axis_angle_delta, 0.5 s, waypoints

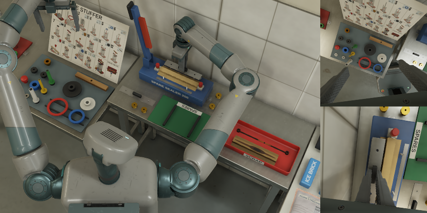R 686 -263 918, -1 0 -100, -87 50 1, 11. L 682 230 1192, 0 0 -100, 0 -100 0, 128. Base. Camera -488 -181 2447, 53 1 -85, 0 -100 -2

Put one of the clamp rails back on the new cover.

right position: 0.1 0.2 -0.2; rotation: -0.37 -0.92 0.09 0.3; gripper: 0.0
left position: -0.1 0.0 0.0; rotation: -0.39 -0.91 0.14 0.1
base: 0.0 0.0 0.0
